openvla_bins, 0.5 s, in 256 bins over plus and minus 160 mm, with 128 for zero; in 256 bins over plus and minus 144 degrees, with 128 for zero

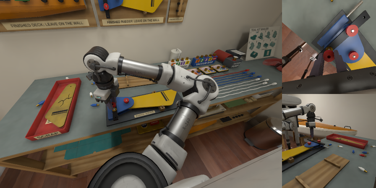R -137 50 462, 0 71 71, 27 -68 68, 27. Base. Camera 474, 0 -71 -71

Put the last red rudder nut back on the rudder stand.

129 141 140 128 135 135 1 128 128 128
